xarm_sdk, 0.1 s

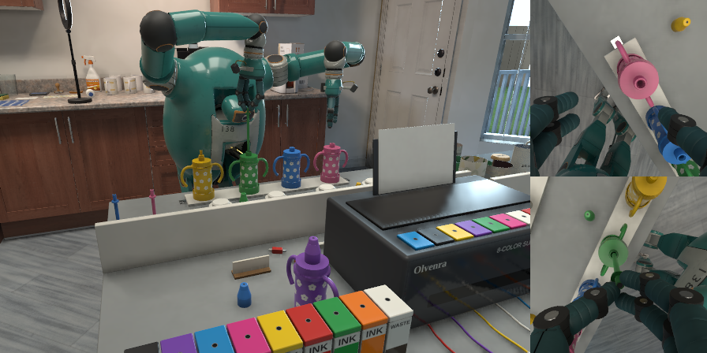R 293 -42 294, -5 -7 -100, -96 -27 6, 0, tips 0 -7 145, 12 9 147, -12 4 145. L 342 266 222, 1 0 -100, 67 -74 1, 75, tips 0 47 145, 12 -46 147, -12 -45 147. Base. Camera 1288 -659 491, -78 53 -35, 56 83 0
right.set_servo_cartesian([292.7, -42.1, 294.2, 176.3, -3.1, -74.0])
right.set_gripper_position(0)
right.move_thumb(0.0, -7.2, 145.1)
right.move_index(11.5, 9.3, 146.8)
right.move_middle(-11.5, 3.5, 144.8)
left.set_servo_cartesian([342.4, 266.3, 222.1, 179.6, -0.2, 42.4])
left.set_gripper_position(506)
left.move_thumb(0.0, 46.6, 145.5)
left.move_index(11.5, -45.6, 146.5)
left.move_middle(-11.5, -45.4, 146.8)
base.move(0.0, 0.0, 0.0)

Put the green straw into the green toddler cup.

right.set_servo_cartesian([292.7, -42.1, 276.2, 176.3, -3.0, -74.1])
right.move_thumb(0.0, -0.9, 142.2)
right.move_index(11.5, -1.3, 142.1)
right.move_middle(-11.5, 2.2, 144.3)
left.set_servo_cartesian([342.3, 266.3, 222.1, 179.6, -0.2, 42.4])
left.set_gripper_position(510)
left.move_thumb(0.0, 47.5, 145.4)
left.move_index(11.5, -46.0, 146.5)
base.move(0.0, 0.1, 0.0)
